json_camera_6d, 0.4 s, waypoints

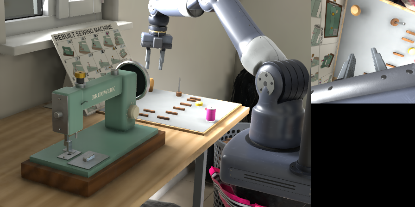R -6 -141 1888, -10 95 29, 99 5 16, 38. Base. Camera 558, 4 -95 -29
{"arm": {"position": [-0.006, -0.141, 1.888], "rotation": [-0.134, -0.305, 0.943, 0.986, 0.054, 0.158], "gripper": 0.038}, "base": [0.000, 0.000, 0.000]}

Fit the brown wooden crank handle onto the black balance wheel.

{"arm": {"position": [-0.014, -0.116, 1.978], "rotation": [-0.266, -0.598, 0.756, 0.954, -0.050, 0.296], "gripper": 0.038}, "base": [0.000, 0.000, 0.000]}
